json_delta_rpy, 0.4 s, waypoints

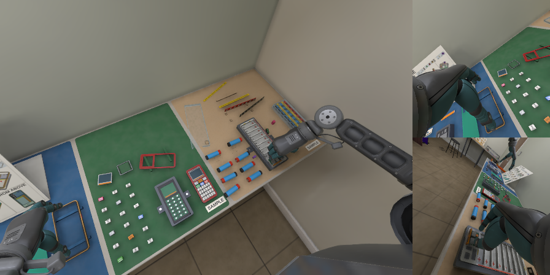R 264 -356 873, 2 3 -100, 16 99 3, 11, tips 15 27 124, 15 64 125, 7 43 74, -10 40 66. L 368 312 980, 0 1 -100, -100 0 0, 96, tips 15 12 123, 21 -106 124, 4 -106 125, -13 -107 122. Base. Camera 184 50 1499, 39 -30 -87, -51 -86 7

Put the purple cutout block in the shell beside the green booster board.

{"right": {"position": {"x": 25.1, "y": 24.1, "z": 0.3}, "rotation": {"roll": 1.0, "pitch": 0.4, "yaw": -35.2}, "grip": 0.06, "thumb": {"thumb_x": 0.0, "thumb_y": 3.1, "thumb_z": 0.1}, "index": {"index_x": 0.0, "index_y": -2.5, "index_z": 0.0}, "middle": {"middle_x": -0.1, "middle_y": 0.2, "middle_z": -0.4}, "ring": {"ring_x": 0.0, "ring_y": 0.0, "ring_z": -0.5}}, "left": {"position": {"x": -0.3, "y": 0.4, "z": 0.0}}, "base": {"forward": 0.0, "left": -0.2, "turn_left": 0.0}}
